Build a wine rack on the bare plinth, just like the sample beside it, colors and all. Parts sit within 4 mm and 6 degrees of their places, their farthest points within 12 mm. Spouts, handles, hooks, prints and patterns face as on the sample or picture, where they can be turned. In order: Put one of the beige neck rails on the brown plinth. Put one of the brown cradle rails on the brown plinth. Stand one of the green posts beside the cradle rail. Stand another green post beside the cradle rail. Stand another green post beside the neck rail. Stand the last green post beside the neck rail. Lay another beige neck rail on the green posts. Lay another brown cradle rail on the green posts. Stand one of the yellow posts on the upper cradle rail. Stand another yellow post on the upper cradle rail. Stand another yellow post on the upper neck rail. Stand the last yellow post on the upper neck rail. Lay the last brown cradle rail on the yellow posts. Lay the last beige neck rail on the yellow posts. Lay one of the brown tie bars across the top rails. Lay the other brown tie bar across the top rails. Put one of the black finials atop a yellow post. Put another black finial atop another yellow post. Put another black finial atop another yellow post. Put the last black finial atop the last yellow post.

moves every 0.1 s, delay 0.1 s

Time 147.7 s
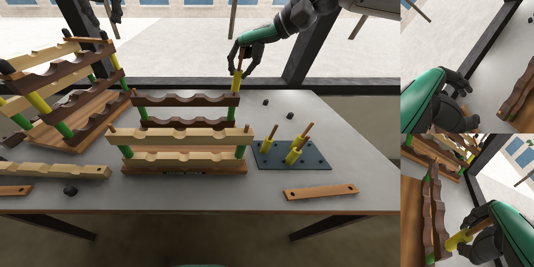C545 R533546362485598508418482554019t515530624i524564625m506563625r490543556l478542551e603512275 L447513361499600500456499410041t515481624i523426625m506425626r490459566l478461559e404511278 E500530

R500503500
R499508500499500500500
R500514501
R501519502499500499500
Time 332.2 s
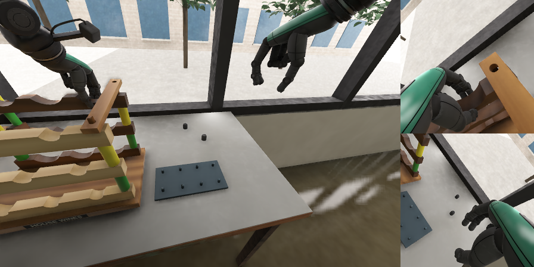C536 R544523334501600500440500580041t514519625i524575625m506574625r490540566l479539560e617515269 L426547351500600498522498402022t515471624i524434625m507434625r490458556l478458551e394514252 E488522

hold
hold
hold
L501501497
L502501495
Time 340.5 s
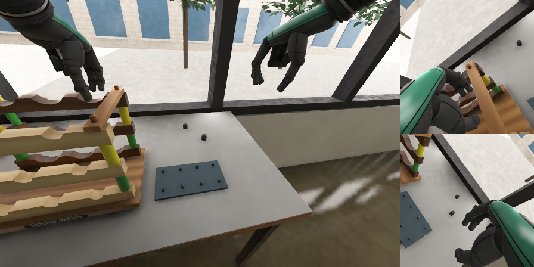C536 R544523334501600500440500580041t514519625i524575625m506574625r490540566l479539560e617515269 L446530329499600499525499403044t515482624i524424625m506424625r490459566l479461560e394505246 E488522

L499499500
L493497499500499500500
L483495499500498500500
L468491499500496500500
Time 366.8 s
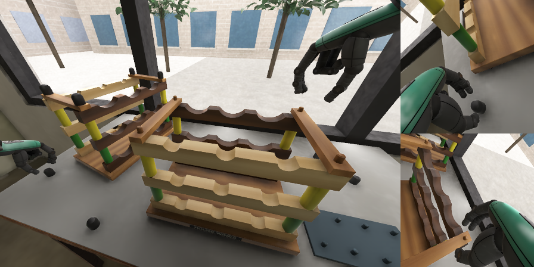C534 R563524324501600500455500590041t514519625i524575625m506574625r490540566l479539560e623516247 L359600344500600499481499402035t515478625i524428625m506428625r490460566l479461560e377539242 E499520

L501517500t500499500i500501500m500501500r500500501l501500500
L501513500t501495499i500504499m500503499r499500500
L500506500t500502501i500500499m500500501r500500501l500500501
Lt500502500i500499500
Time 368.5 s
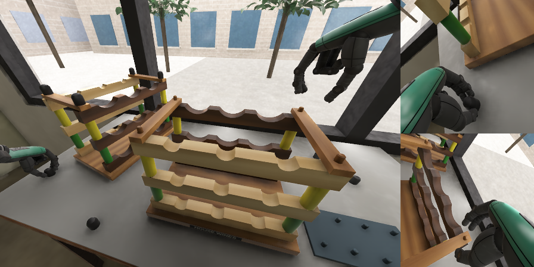C534 R563524324501600500455500590041t514519625i524575625m506574625r490540566l479539560e623516247 L360607344500600499481499402018t516470624i524436625m507437625r490460564l479461557e377541243 E499520

Lr500500497
Lr500500497l500500498
Lm500508497r500500497l500500498
L501497499
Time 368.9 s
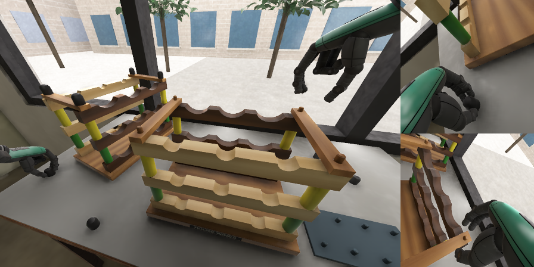C534 R563524324501600500455500590041t514519625i524575625m506574625r490540566l479539560e623516247 L360607344500600499481499402018t516470624i524437625m506438625r491460561l479460555e377541243 E499520

L503491499r500499497l500499498
L507480496
L514468493
L521456488t500486496r499499499l500499498
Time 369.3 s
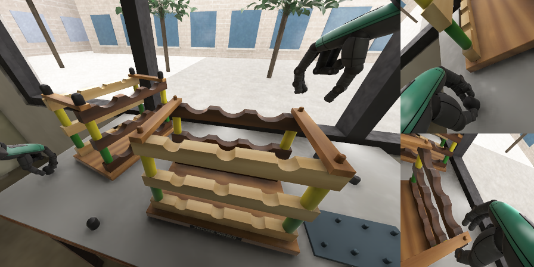C534 R563524324501600500455500590041t514519625i524575625m506574625r490540566l479539560e623516246 L361602343500600499481499402018t516470624i524437625m506438625r491459558l479459553e377540241 E499520

L528448485500501500500
L531445483
L532444483r500499499
L533444483
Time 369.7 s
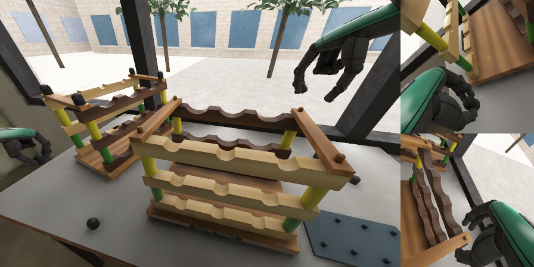C534 R563524324501600500455500590041t514519625i524575625m506574625r490540566l479539560e623516247 L372581337499600500481500402018t515470624i524437625m506438625r490458557l478458551e375537231 E499520

L533443482
L533444483
L534444483
L537446486
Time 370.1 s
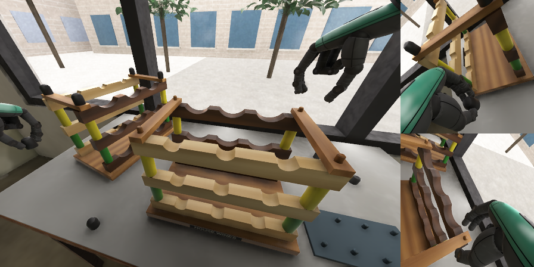C534 R563524324501600500455500590041t514519625i524575625m506574625r490540566l479539560e623516247 L385558330499600500481500402018t515470624i524437625m506438625r490458556l478458551e374536227 E499520

L542448489
L547453494e505486521
Re499498499 L552458499e506481526
L556465505
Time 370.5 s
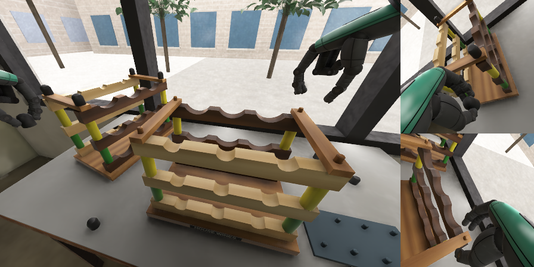C534 R563525325501600500455500590041t514519625i524575625m506574625r490540566l479539560e623515246 L406536327500600500481500402018t515470624i524437625m506438625r490458556l478458551e375530234 E499520

L559473510
L561479516
L562487519
L562493522e523479539
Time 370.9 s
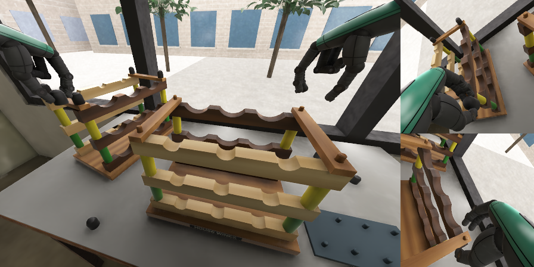C535 R563524324501600500456500590041t514519625i524575625m506574625r490540566l479539560e623515246 L427527331499600500481499402018t515470624i524437625m506438625r490458556l478458551e380523245 E499520

L561497525e526479537
L561498526e531480538
L561500526e535483538
L561500526e538485536
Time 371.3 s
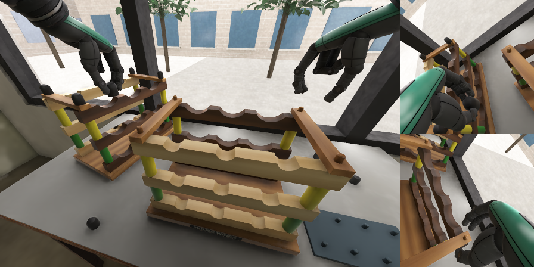C534 R563524324501600500456500590041t514519625i524575625m506574625r490540566l479539560e623515246 L455526342499600499481499402018t515470624i524437625m506438625r490458556l478458551e394513265 E499520

L561500527e542485533
L557502525
L551505522
L538506517
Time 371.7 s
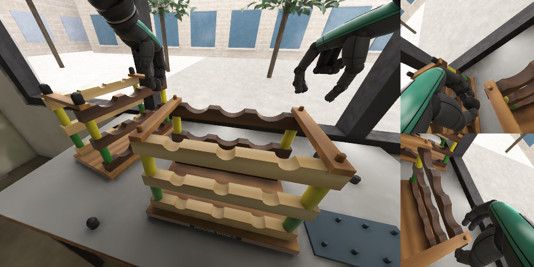C535 R563524324501600500456500590041t514519625i524575625m506574625r490540566l479539560e622515246 L476527351499600499481499402018t515470624i524437625m506438625r490458556l478458551e408509275 E499520

L523508510
L510507504
hold
hold
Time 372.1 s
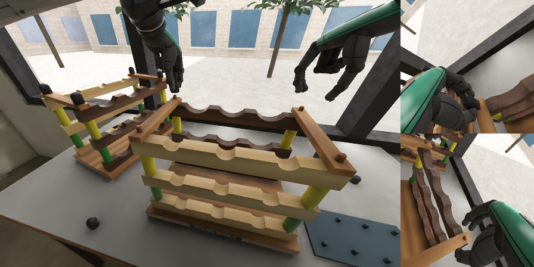C535 R563524324501600500456500590041t514519625i524575625m506574625r490540566l479539560e623515246 L485529355499600500481500402018t515470624i524437625m506438625r490458556l478458551e417508280 E499520

hold
hold
L499501500501500500500
L498503499502500500500
L498505499
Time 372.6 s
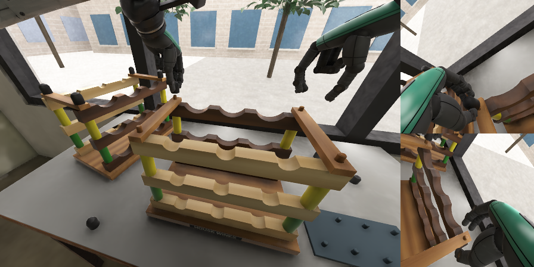C535 R563524324501600500456500590041t514519625i524575625m506574625r490540566l479539560e622515246 L485530355499600501481501402018t515470624i524437625m506438625r490458556l478458551e416509280 E499520

L499506499
L500507500
L500506500
hold
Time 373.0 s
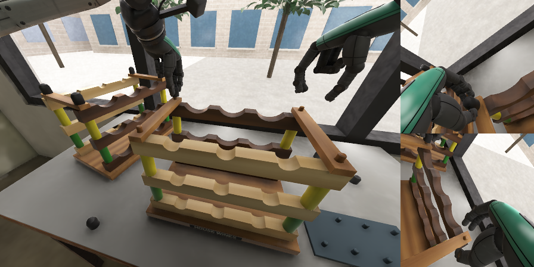C535 R563524324501600500456500590041t514519625i524575625m506574625r490540566l479539560e623515246 L485533355499600502481502402018t515470624i524437625m506438625r490458556l478458551e415510280 E499520

hold
hold
L499503500
L499505500501500500500
L499507500
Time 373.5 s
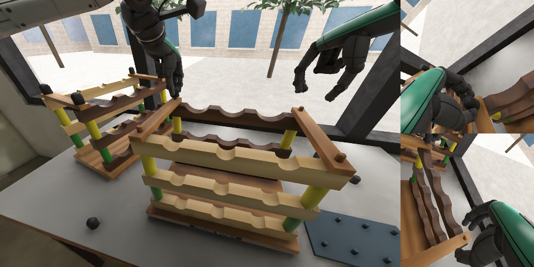C535 R563524324501600500456500590041t514519625i524575625m506574625r490540566l479539560e623515246 L485533355499600502481502402018t515470624i524437625m506438625r490458556l478458551e415510280 E499520

L499508500
L499507500
hold
hold
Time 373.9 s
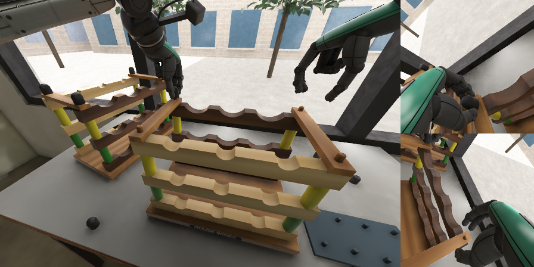C535 R563524324501600500456500590041t514519625i524575625m506574625r490540566l479539560e623515246 L484534355500600503481503402017t515469624i524437625m506438625r490458556l478458551e413511280 E499520

L500501500t500493498i499504499m500503499
L500499500500500500500t501500500i500501500m500501500
Lt500501500i500499500m500499500
L500499500t500501500i500498500m500498500
L500497500t500501500i500497500m500497500
L500493499499500500500t500502500i500497500m500497500
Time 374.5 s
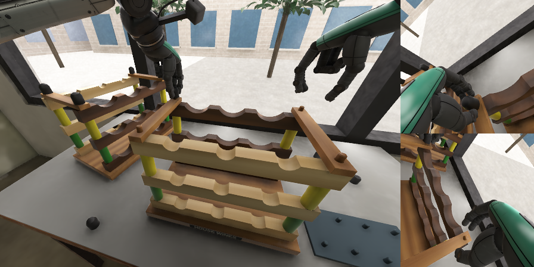C535 R563524324501600500456500590041t514519625i524575625m506574625r490540566l479539560e623515246 L485534355500600503481503402021t515472624i524435625m506436625r490458556l478458551e414511280 E499520

L501487499498500500500t500503500i500497500m500497500e506491499
L501484500498500500500m500497500r500500501l500500501
L501485500r500500503l500501503
L501490500499500500500r500501503
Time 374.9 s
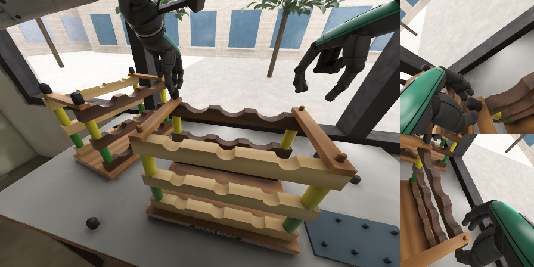C535 R563524324501600500456500590041t514519625i524575625m506574625r490540566l479539560e623515246 L485530354500600501481501402027t515474624i524432625m506433625r490458556l478458551e416508279 E499520

L500495500r500502507l501502505
Ll500501503
Lm501499500r500500504l500500503
Lr500500502l500500502
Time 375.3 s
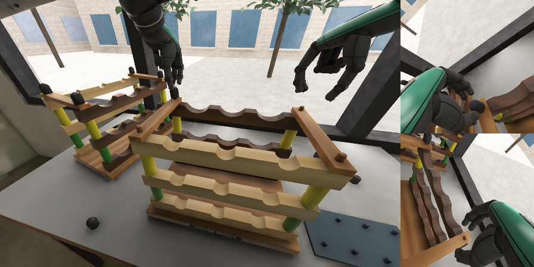C535 R563524324501600500456500590041t514519625i524575625m506574625r490540566l479539560e623515246 L485527354500600500481500402028t515475624i524432625m506432625r490460563l478460556e417507280 E499520

Lr500500502
Li499499500l500500502
Lt500495500i499506500m500506500l501501502
Lt500489500i500511500m500511500
Lt501492499i500504499m499504499r500500499l501500500
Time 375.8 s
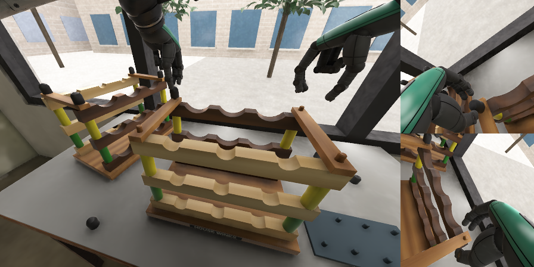C535 R563524324501600500456500590041t514519625i524575625m506574625r490540566l479539560e623515246 L485527354500600500481500402018t515470624i524437626m507437626r490460566l479461560e417508280 E499520

Lt501500500i500502500m500501500r499500500
L500501499t500498500i500503500m500503500r499500500
L499501499500500501500t500492498i499505499m500505499r500500499
L499503500t502478492i498511496m499511495r500500497l500500498
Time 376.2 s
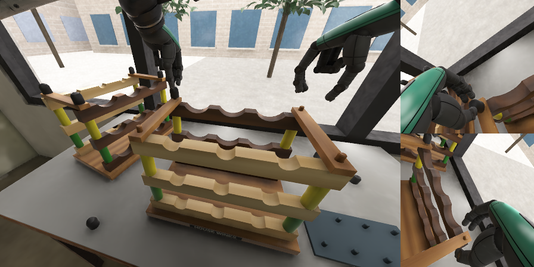C535 R563524324501600500456500590041t514519625i524575625m506574625r490540566l479539560e623515246 L485528354500600500481500402011t516466624i524441625m506440625r490460566l479461559e417508280 E499520

L500506501499500501500t500499500i500501500m500501500r500500501l500500501
L500511501t500498500i500501500m500502500r501500500l500500499
L499517502498500501500t500501501i500501500r500500497l501500497
L499520503t501493497i499505498m500502499r500500497l501500497
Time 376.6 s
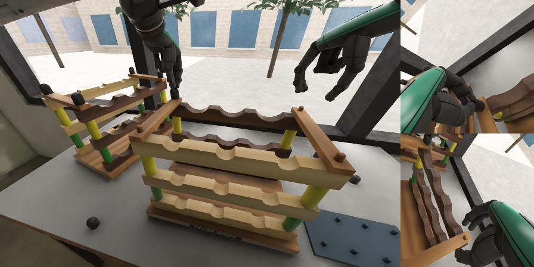C534 R563524324501600500456500590041t514519625i524575625m506574625r490540566l479539560e623515247 L485530355499600500481500402000t516459622i523444624m506447623r490460564l479461558e417509281 E499520

L499521504498500501500t500498500i500502500m500499501r500500497l501500498
L499521503t500501501i499502500m500497502r500499497l500499498
L498521504i499503499r500499498
hold
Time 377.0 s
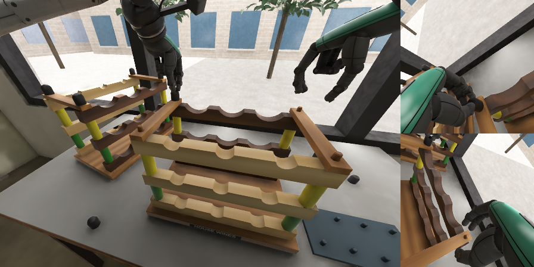C534 R563524324501600501456500590041t514519625i524575625m506574625r490540566l479539560e622515247 L485531356499600500481500402000t515460623i524442625m506449621r490459561l479460555e416510282 E499520

Lr500499499
hold
Ll500500499
L497519502
hold
L497519501
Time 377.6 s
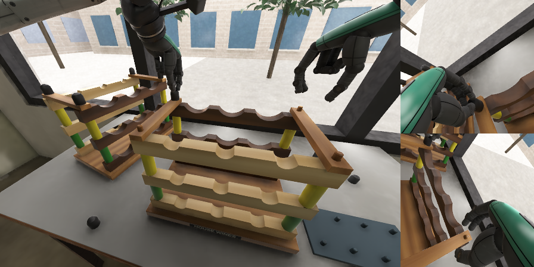C534 R563524324501600501456500590041t514519625i524575625m506574625r490540566l479539560e622515247 L484531356499600500481500402000t515460623i524442625m506450620r490458559l479460554e416510281 E499520

hold
L497519502
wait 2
L498509501498500501500t500501500i499502500m501493504
L500501500500500500500t500509501i500495500m501487505r500500502l500500502
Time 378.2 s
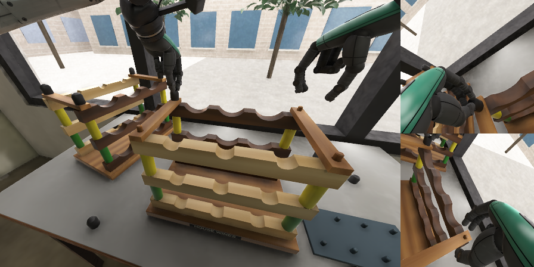C534 R563524324500600501456500590041t514519625i524575625m506574625r490540566l479539560e622515247 L484531355499600500481500402000t515460623i524442625m506449620r490458559l478460553e416510281 E499520

L500499500t500518502i501487500m501484504r500502504l500501504
Lt500519502m500479504l500501503
Li500489500m500480503r500502503
L501499500m500490501r500500502l500500502
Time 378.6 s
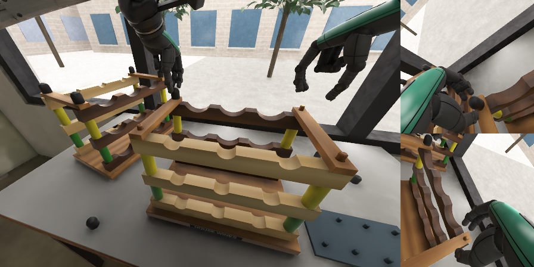C535 R563524324501600500455500590041t514519625i524575625m506574625r490540566l479539560e623515246 L484530354499600501481500402032t515477625i525430625m506431625r490460563l478461557e416509280 E499520

L501493500m500498500r500500502
L499486499500501500500e502492497
L493478493500507500500r500499501l501500501
L485477485500513500500
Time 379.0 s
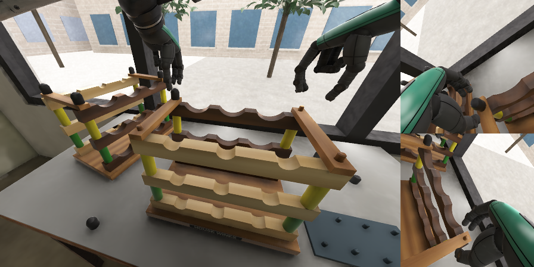C535 R563524324501600500455500590041t514519625i524575625m506574625r490540566l479539560e622515246 L484527354499600501479500402041t515481625i524425625m506425625r490460565l478461559e416508280 E499520

L473497473500518500500
L464523464499521500500i500501500
L459539460499524500500
L460542460499525499500e448534461
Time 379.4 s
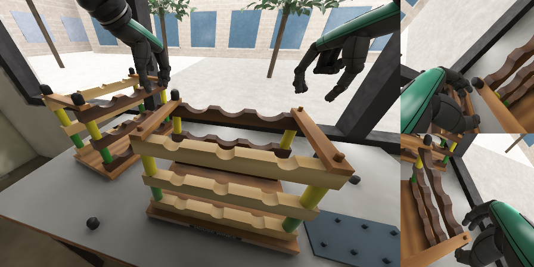C534 R563524324500600500456500590041t514519625i524575625m506574625r490540566l479539560e623515246 L473529343499600501455500411040t515481625i524426625m506426625r490460566l479461559e404512274 E499520

L461542460499526500500
L461541459499526500500
L461541459499527500500
L460542460499527500500
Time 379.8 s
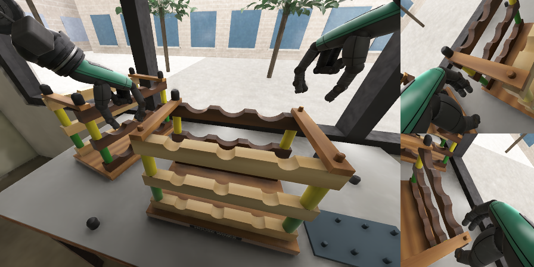C534 R563524324500600500455500590041t514519625i524575625m506574625r490540566l479539560e623515246 L455547325499600501423500436040t515481625i524426625m506426625r490460566l479461559e382528253 E499520

L460542460499527500500
L460542460499527500500
L461542460499526500500
L462544461498525500500
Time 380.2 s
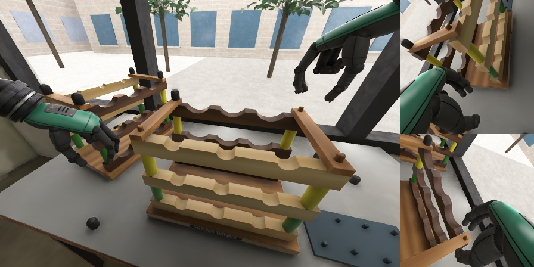C534 R563524324500600500455500590041t514519625i524575625m506574625r490540566l479539560e623515246 L441562311500600501407500464040t515481625i524426625m506426625r490460566l479461559e376534238 E499520

L469551468498524500500
L477557477499523500500
L488558488499519500500
L495553496499513501500
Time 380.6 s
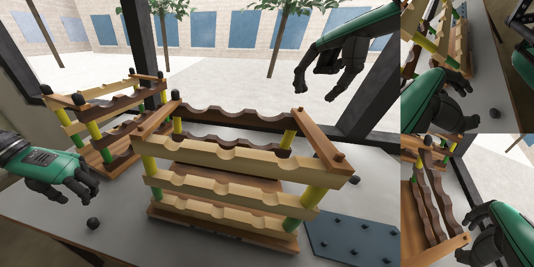C534 R563524324501600500456500590041t514519625i524575625m506574625r490540566l479539560e623515246 L429586299500600500400500499040t515481625i524426625m506426625r490460566l479461559e374538225 E499520

L500539499500507501500
L500524500
L500511500500501500500
hold
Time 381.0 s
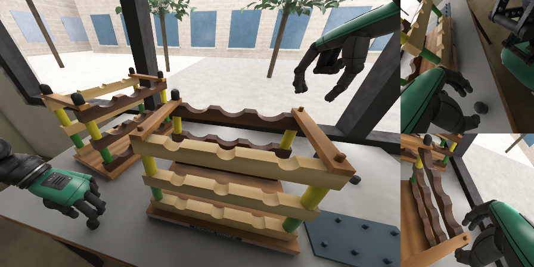C535 R563524324501600500456500590041t514519625i524575625m506574625r490540566l479539560e623515246 L428597299500600500400500505040t515481625i524426625m506426625r490460566l479461559e374539227 E499520

hold
hold
L500503500t500498499
L501508500t500492499i499503500m500503500
L501515500t500497500i500502500m500502500
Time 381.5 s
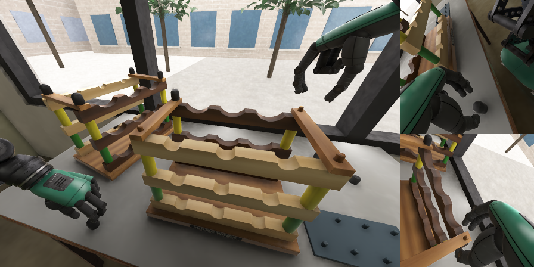C534 R563524324501600500456500590041t514519625i524575625m506574625r490540566l479539560e623515246 L429598299500600499400500506039t515480625i524426625m506426625r490460566l479461559e374539227 E499520

L500519500t500496500i500502500m500502500
L500518500t501489498i500506499m500506498r500500498l500500498
L500513500t500501500i500501500m500501500r499500500l500500501
L500506500l500500501
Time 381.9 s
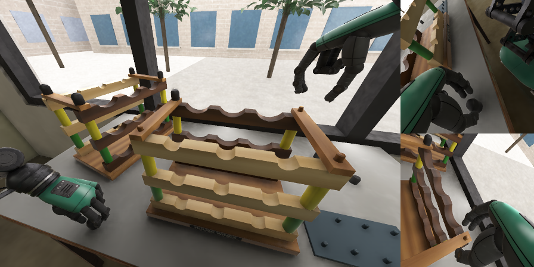C534 R563524324501600500456500590041t514519625i524575625m506574625r490540566l479539560e623515246 L429605299500600499400500506028t516473624i524430625m506429625r490460565l479461559e374540229 E499520

L500502499t499507501m500498501r500500501
hold
hold
Lt500497500i500502500m500503500
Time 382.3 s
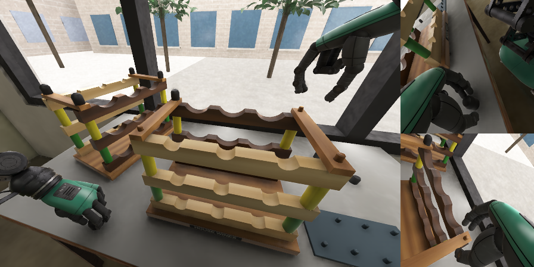C534 R563524324501600500456500590041t514519625i524575625m506574625r490540566l479539560e623515246 L429606299500600499400500506033t515477624i524430625m506429625r490460566l479461560e374540229 E499520

Lt500494500i500504500m500505500
Li500504500m500505500
Lt500495500i500504500m500505500
Lt500496500i500504500m500505500
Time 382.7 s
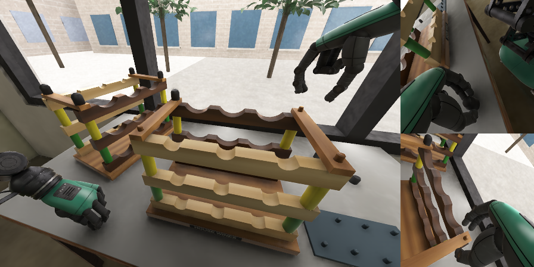C534 R563524324501600500456500590041t514519625i524575625m506574625r490540566l479539560e623515246 L429606299500600499400500506023t515472624i524434625m506434625r490460566l479461560e374540229 E499520

Lt500496500i500504500m500505500
Lt500501500i500502500m500499500
Lt500493498m500503498l500500499
Lt501487496i499504498m500506497r500500497l500500497
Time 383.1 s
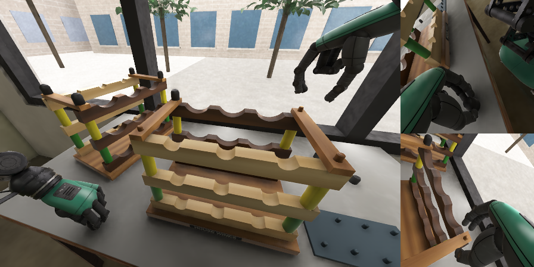C534 R563524324501600500456500590041t514519625i524575625m506574625r490540566l479539560e623515246 L429606299500600499400500506021t515472625i524436625m506436626r490460566l479461560e374540229 E499520

Lt501483495i499506498m500508497
Li499507498r500500497l501499497
Lr500500497l501499498
Lm499508497r500500497l501499498
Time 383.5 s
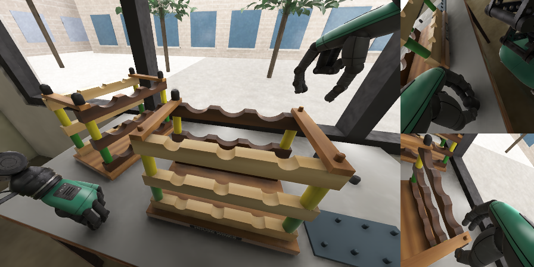C534 R563524324501600500456500590041t514519625i524575625m506574625r490540566l479539560e623515246 L429606299500600499400500506018t515469624i524436625m506436625r490460562l479460556e374540229 E499520

Lr500500497l500500498
L500499500
L501494500m500508497r500499497l500500498
L502487501
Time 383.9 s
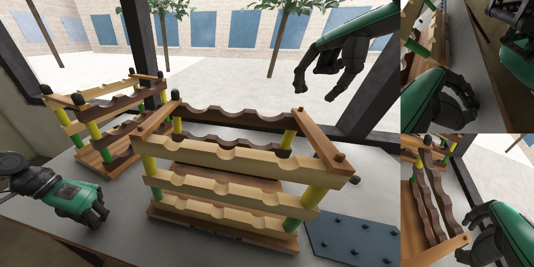C534 R563524324501600500456500590041t514519625i524575625m506574625r490540566l479539560e623515246 L429606299500600499400500506018t515469624i524436625m506437625r490460559l479460554e374540229 E499520

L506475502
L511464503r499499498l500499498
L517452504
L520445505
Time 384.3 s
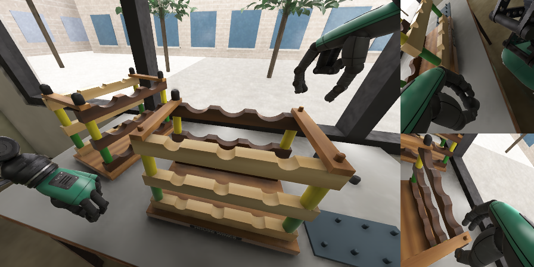C534 R563524324501600500456500590041t514519625i524575625m506574625r490540566l479539560e623515246 L433592300500600499400500506018t515469624i524436625m506437625r490458556l478459551e374539230 E499520

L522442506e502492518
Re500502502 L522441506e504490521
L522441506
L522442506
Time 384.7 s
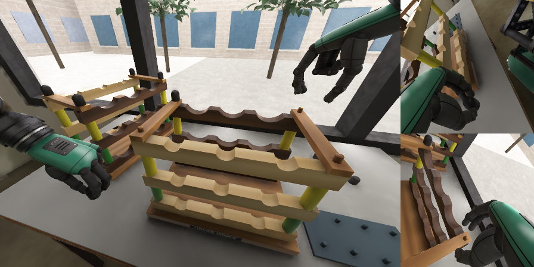C534 R563525325501600500455500590041t514519625i524575625m506574625r490540566l479539560e623515247 L441571302500600500400500506018t515469624i524436625m506437625r490458556l478459551e375537235 E499520

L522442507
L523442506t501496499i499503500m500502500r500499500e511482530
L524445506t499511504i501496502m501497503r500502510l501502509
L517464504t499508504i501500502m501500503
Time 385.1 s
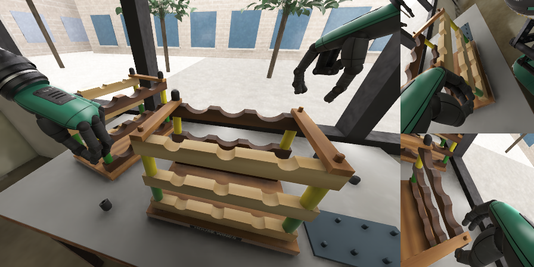C534 R563524324501600500456500590041t514519625i524575625m506574625r490540566l479539560e623516247 L450547305500600499400500506000t516455620i523443624m506444623r490458556l478459551e379531247 E499520

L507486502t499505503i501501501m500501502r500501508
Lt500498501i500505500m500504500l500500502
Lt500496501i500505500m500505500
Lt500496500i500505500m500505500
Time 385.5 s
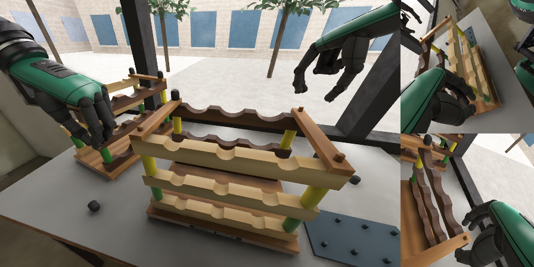C534 R563524324501600500455500590041t514519625i524575625m506574625r490540566l479539560e623516247 L453541306500600499400500506002t515461624i524444625m506446625r490460566l479461560e382528252 E499520

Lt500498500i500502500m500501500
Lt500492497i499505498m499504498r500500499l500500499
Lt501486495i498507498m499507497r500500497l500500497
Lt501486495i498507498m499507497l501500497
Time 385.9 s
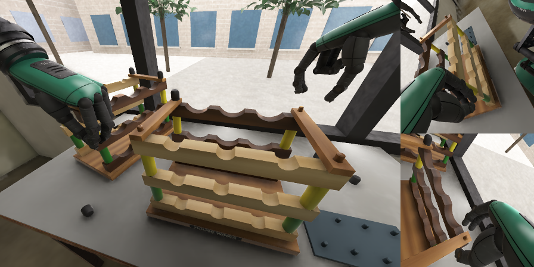C534 R563524324501600500455500590041t514519625i524575625m506574625r490540566l479539560e623516247 L453541306500600499400500506000t515457624i524449625m506449625r490460565l479461559e382528252 E499520

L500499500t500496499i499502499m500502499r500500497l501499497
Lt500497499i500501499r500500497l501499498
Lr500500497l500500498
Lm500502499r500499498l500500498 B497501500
